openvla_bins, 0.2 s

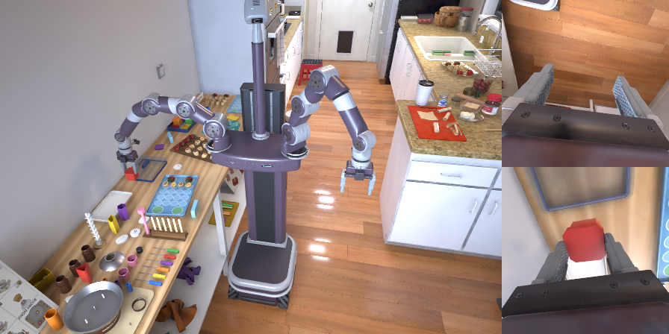R -659 15 1835, -2 80 59, 97 15 -17, 58. L 417 89 1328, 5 81 58, 97 9 -21, 94. Base. Camera 1154, -5 -81 -58

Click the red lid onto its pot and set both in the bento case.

126 99 122 129 127 129 129 129 129 128 128 128 128 255 128 128 128
